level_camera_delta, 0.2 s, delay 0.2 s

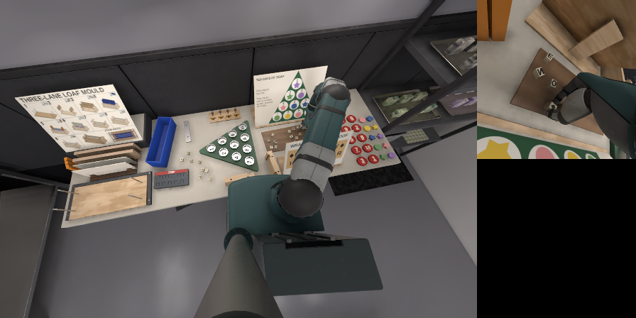R 408 863 580, -12 95 27, -12 26 -96, 3, tips 15 34 124, 16 61 125, 6 43 73. Base. Head -3 68. Camera 893, 0 93 37, 100 0 0

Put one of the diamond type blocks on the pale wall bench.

R488464494500498500498t500510497i501489497m500500495 B500500500
